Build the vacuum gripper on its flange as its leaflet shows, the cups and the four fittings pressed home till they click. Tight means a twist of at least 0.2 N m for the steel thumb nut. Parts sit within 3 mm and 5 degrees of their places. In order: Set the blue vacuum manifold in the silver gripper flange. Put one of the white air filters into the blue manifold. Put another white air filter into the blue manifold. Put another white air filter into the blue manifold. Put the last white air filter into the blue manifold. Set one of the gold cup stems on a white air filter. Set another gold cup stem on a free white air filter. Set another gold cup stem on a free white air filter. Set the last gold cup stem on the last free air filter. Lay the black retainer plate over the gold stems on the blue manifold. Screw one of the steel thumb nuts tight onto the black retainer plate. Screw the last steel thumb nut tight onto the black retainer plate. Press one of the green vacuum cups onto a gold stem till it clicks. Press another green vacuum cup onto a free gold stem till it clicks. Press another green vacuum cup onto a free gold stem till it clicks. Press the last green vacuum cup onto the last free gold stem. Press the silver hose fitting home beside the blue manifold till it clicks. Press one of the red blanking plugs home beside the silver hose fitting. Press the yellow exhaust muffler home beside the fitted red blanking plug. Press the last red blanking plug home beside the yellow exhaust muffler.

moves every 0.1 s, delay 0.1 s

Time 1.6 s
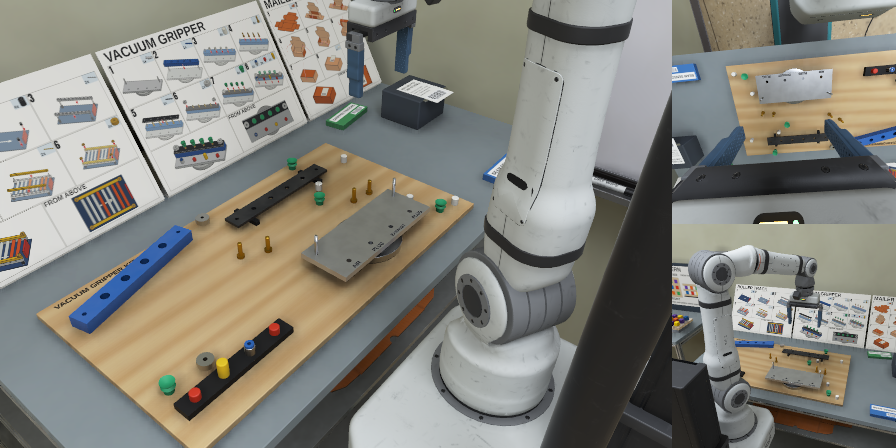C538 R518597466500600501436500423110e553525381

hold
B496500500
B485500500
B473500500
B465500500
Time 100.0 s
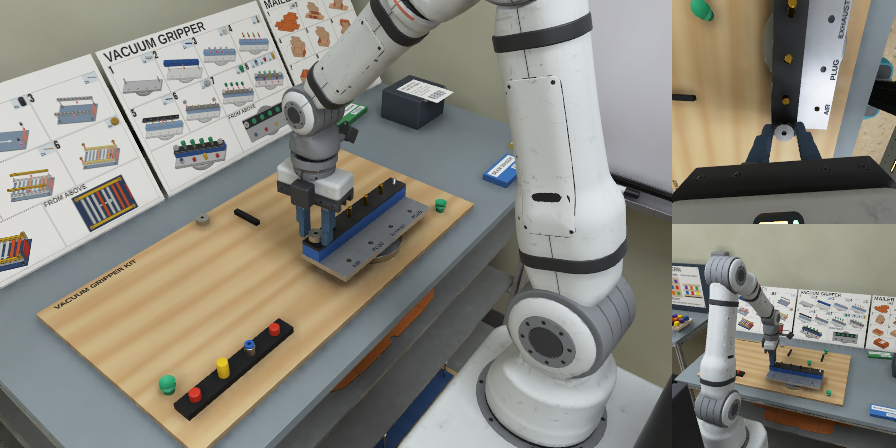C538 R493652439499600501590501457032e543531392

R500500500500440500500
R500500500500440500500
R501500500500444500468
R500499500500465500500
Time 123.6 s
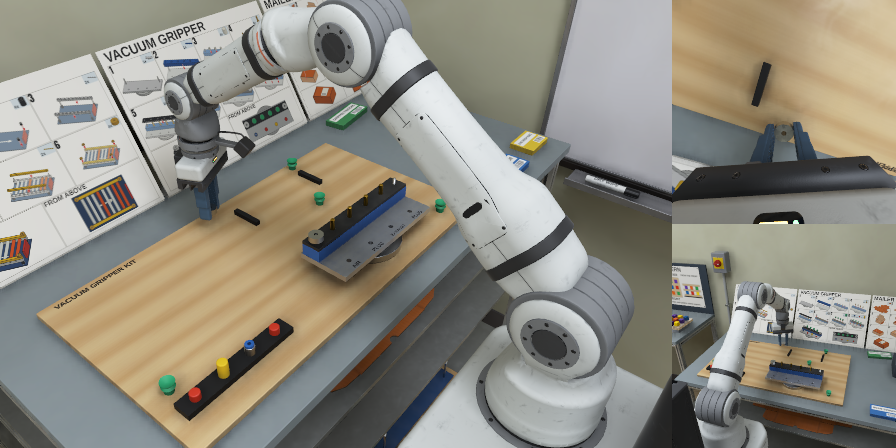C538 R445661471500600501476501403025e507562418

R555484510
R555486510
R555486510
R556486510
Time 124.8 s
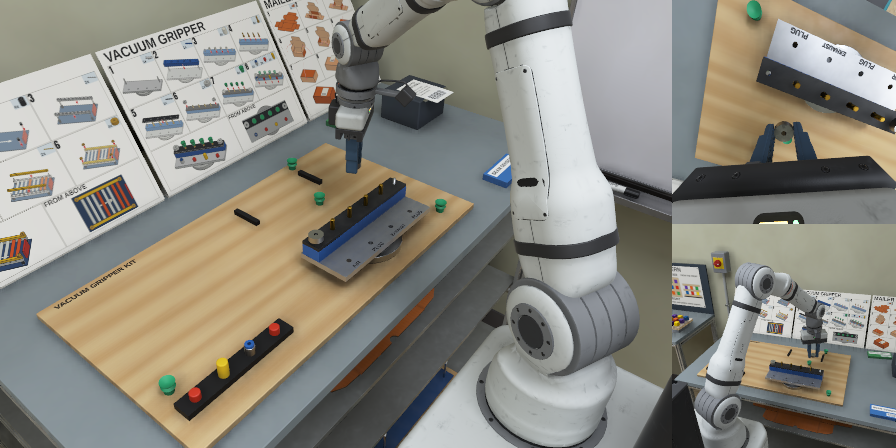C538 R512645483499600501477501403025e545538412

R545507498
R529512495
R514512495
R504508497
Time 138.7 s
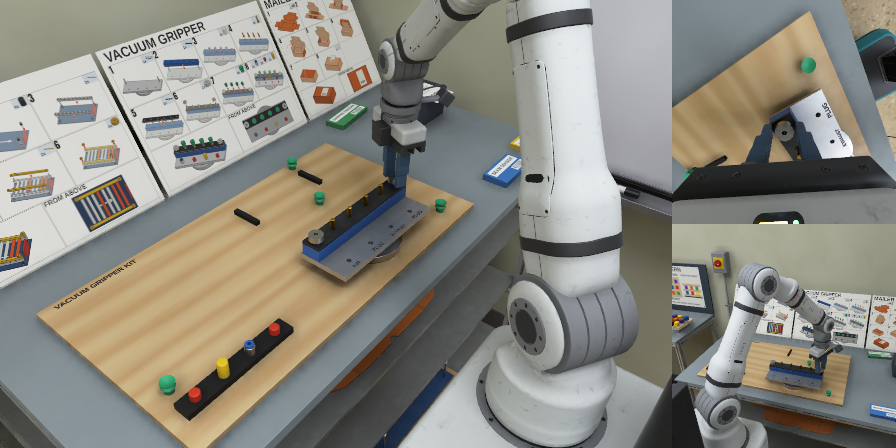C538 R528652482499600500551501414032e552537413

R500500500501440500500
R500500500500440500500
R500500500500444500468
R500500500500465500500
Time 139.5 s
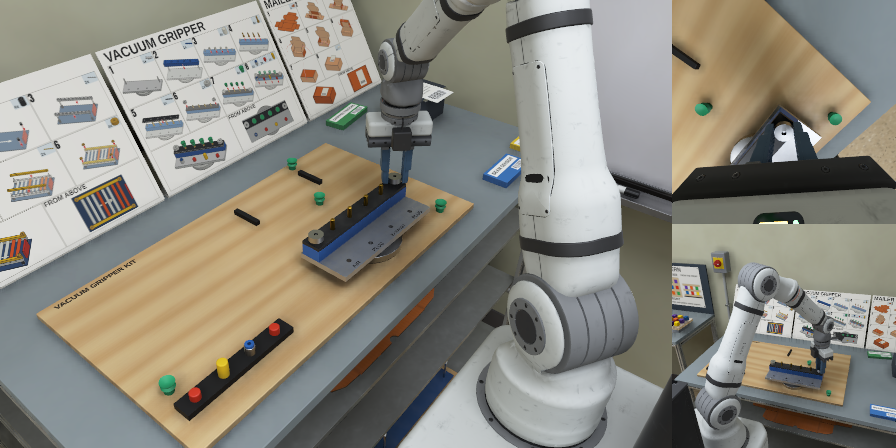C538 R528652482500600501600500499025e552536412

R500500500500560500500
R500500500500560500500
R500500500500560500500
R500500500500560500500
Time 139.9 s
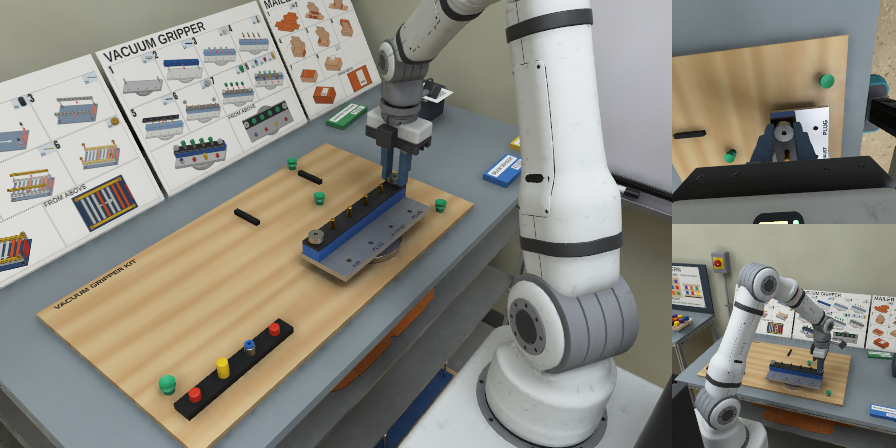C538 R529652482500600501568501427025e552536413

R500499500500560500500
R500499500500560500500
R500499500500561500500
R500499500500561500500
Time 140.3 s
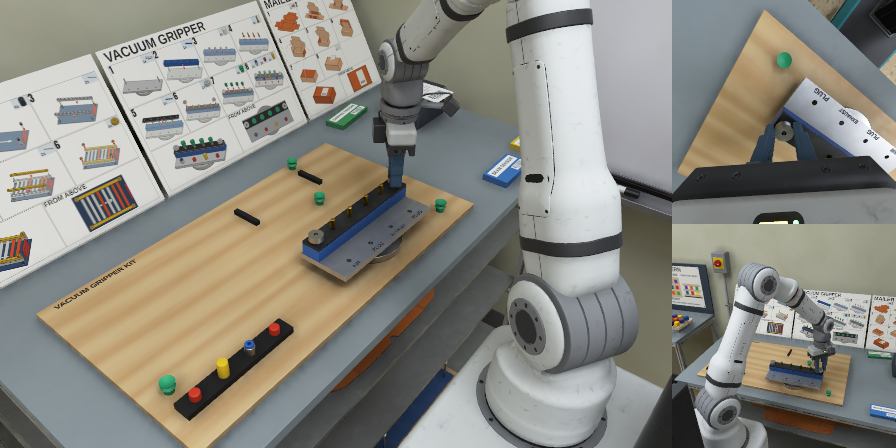C538 R529652482500600501492501400025e552536412

R500499500500560500500
R500499500500560500500
R500499500500560500500
R500499500500560500500
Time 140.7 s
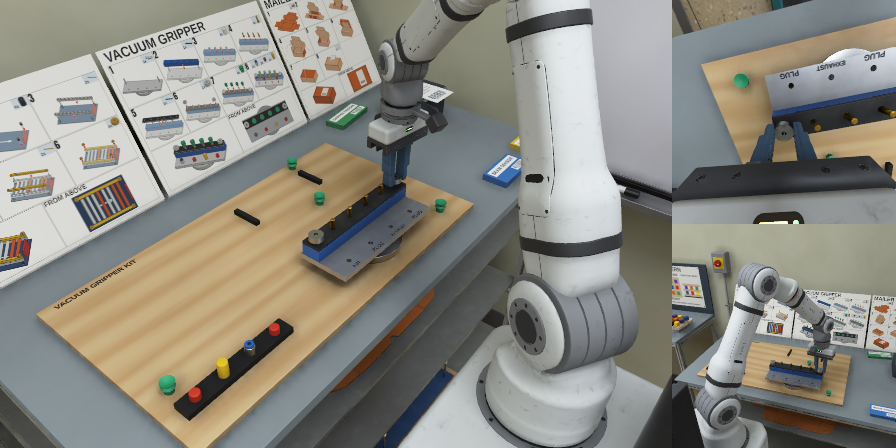C538 R529652482500600501421500439025e552536413

R500499500500560500500
R500499501500560500500
R500499501500560500500
R500499501500560500500
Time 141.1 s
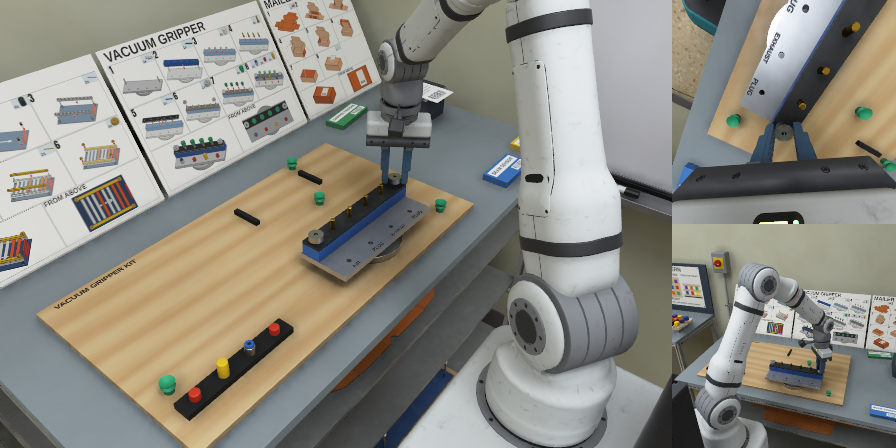C538 R528652482500600500402500518025e552536413

R500499500500561500500
R500499500500561500500
R500499500500560500500
R500499500500560500500
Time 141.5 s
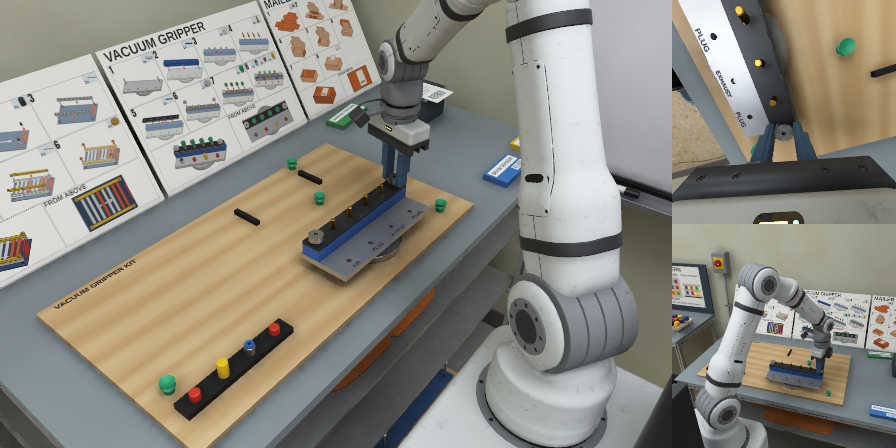C538 R528652482500600500448499585025e552537413

R500499500500560500500
R500499500500560500500
R500499500500560500500
R500499500500560500500
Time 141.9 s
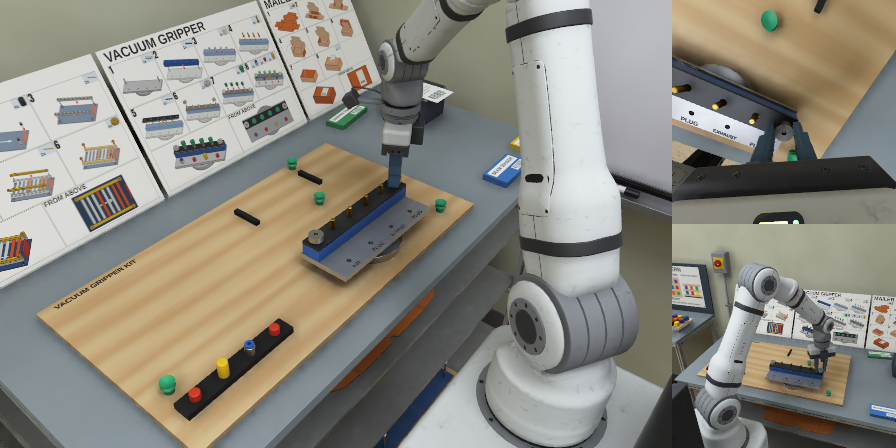C538 R528652482499600501527500596025e552537413

R500499500500557500500
R500499500500537500500
R500499500500516500500
hold
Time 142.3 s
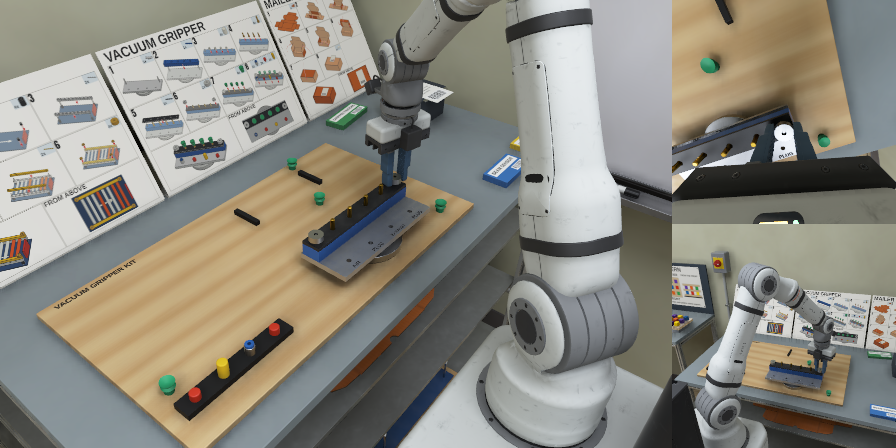C538 R528652482499600501584500554025e552537413

hold
R500499500500497500510
R500499500500492500507
R500499500500473500500
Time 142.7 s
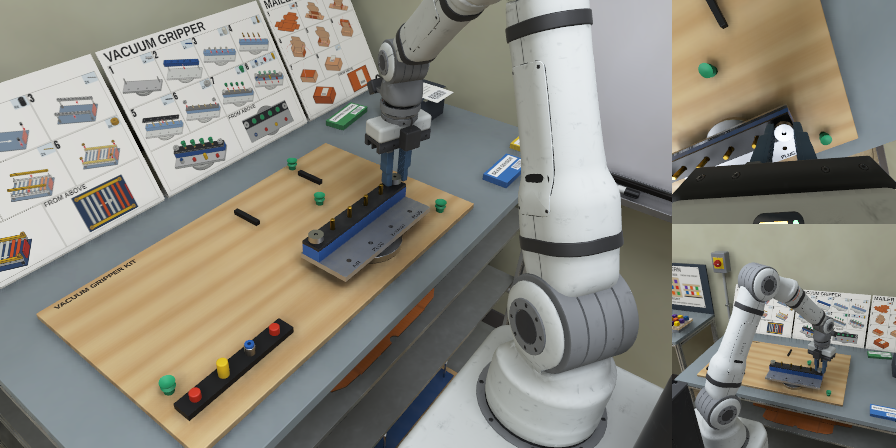C538 R528652482499600501585500552025e552537413

R500499500500454500500
R500500500500442500500
R500500500500440500500
R500500500500440500500
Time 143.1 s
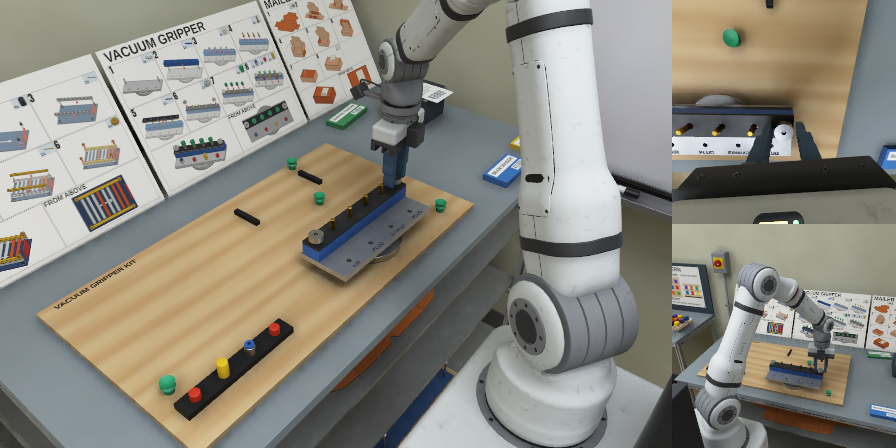C538 R528652482499600501546500589032e552536413

R501500500500440500500
R501500500500440500500
R500500499500440500500
R500499499500441500500
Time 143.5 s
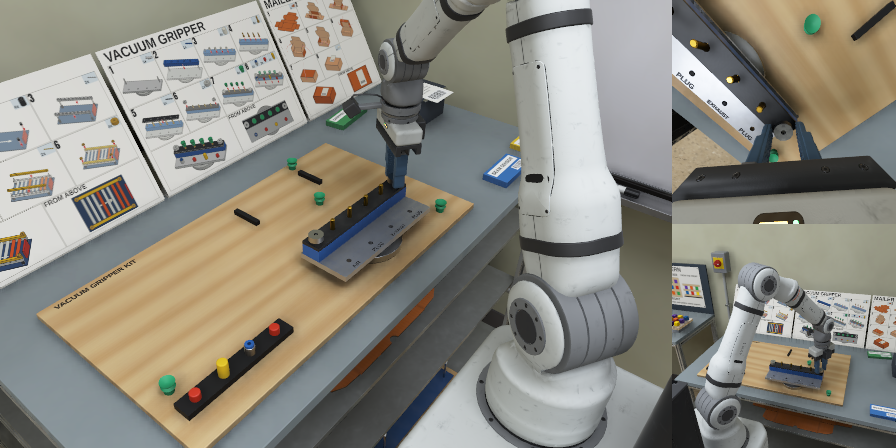C538 R529652482499600501466499594032e552536413

R500499500500440500500
R500500500500440500500
R500500500500440500500
R500500500500440499500
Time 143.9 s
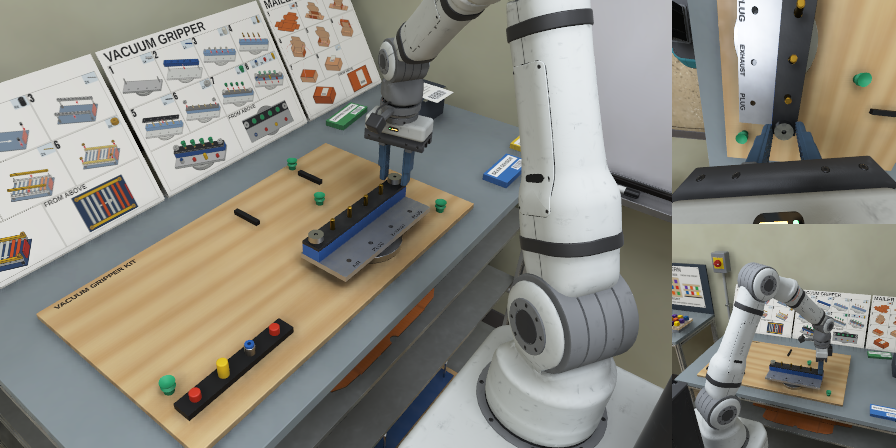C538 R528652482499600501407499538032e552536412

R500500500500440499500
R500500500500440500500
R500500500500440500500
R501499500500440500500
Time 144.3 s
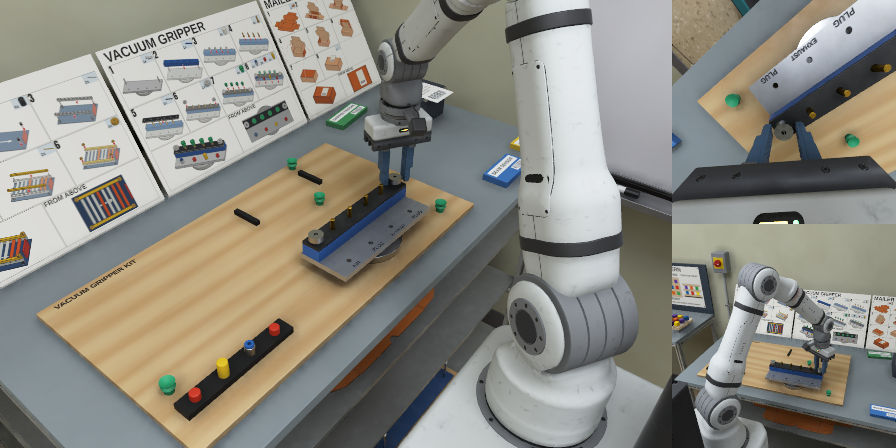C538 R528652482500600501410500457032e552536413

R500500500500440500500
R500500500500441500500
R500500500500441500500
R500500500500440500500
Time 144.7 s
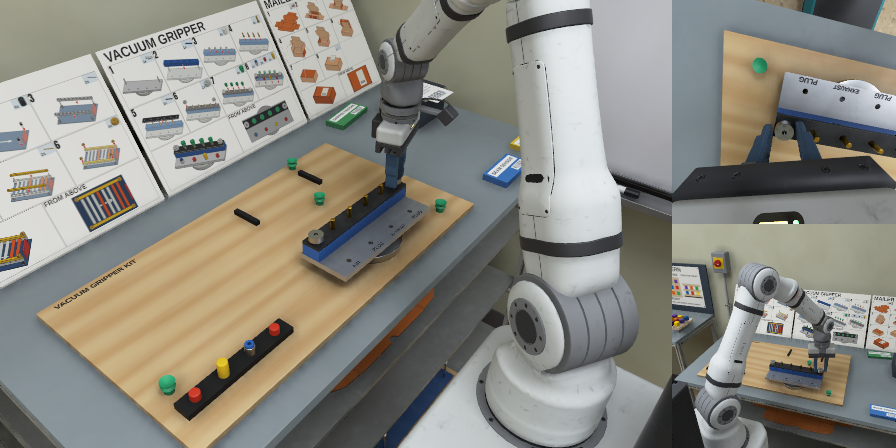C538 R529652482500600501471501404032e552536413

R500500500500440500500
R500500500500440500500
R500499500500440500500
R500499500500440500500
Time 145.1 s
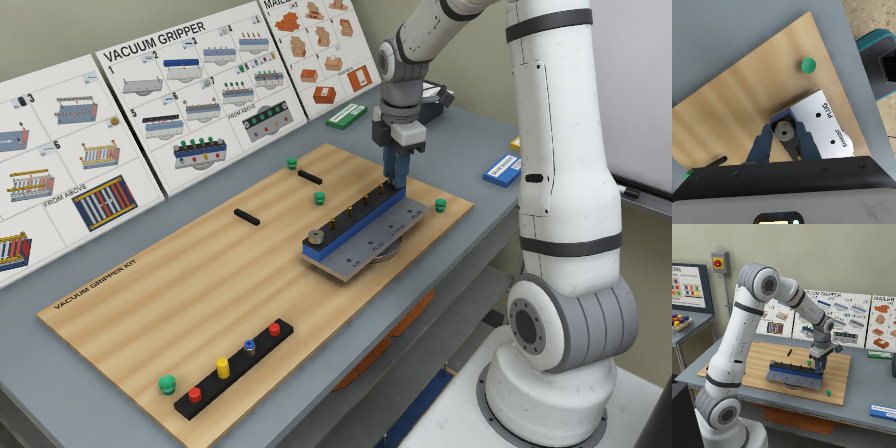C538 R528652482500600500551501414032e552537413

R500500500500440500500
R500500500500440500500
R500500500500444500468
R500500500500464500500
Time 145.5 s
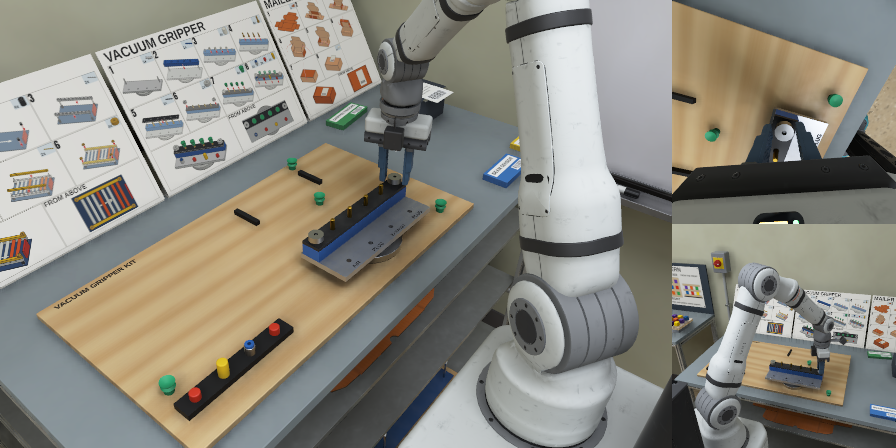C538 R528652482500600500598500480032e552537413

R500500499500490500500
R500500500500522500500
R500500500500546500500
R500500500501558500500
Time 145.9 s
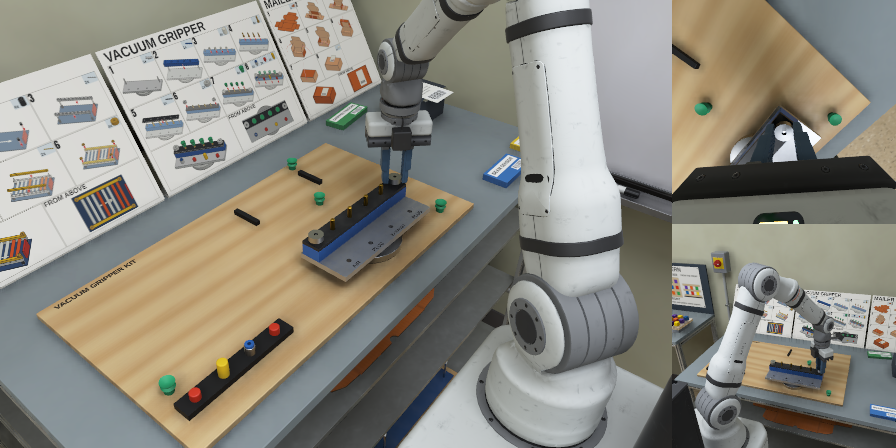C538 R528652482500600500600500500024e552537413

R500500500501560500500
R500500500500560500500
R500500500500560501500
R500500500500560501500
